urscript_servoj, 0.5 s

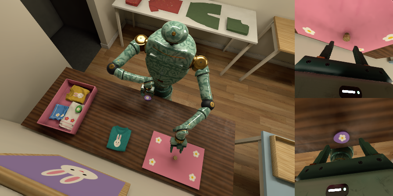R joints 88 25 -99 125 106 -102 125, 333 -58 92, 2 1 -100, 16 -99 0, 90. L joints 70 39 -63 74 63 -83 -101, 682 339 105, 54 20 -82, -35 94 0, 61. Torso joints 311. Base. Camera 827 116 1124, -40 -14 -90, -41 91 5
servoj([1.5365, 0.4278, -1.7233, 2.1870, 1.8447, -1.7858, 2.1806]) # right
rq_move(45) # right
servoj([1.2207, 0.6742, -1.0960, 1.2876, 1.0968, -1.4485, -1.7693]) # left
rq_move(114) # left
set_torso([0.311])
set_base([0.000, 0.000, 0.0000])

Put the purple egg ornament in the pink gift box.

servoj([1.5323, 0.3842, -1.7367, 2.1572, 1.8517, -1.7739, 2.2517]) # right
servoj([1.2092, 0.6879, -1.0957, 1.2740, 1.0858, -1.3992, -1.8150]) # left
set_base([0.000, 0.000, -0.0001])
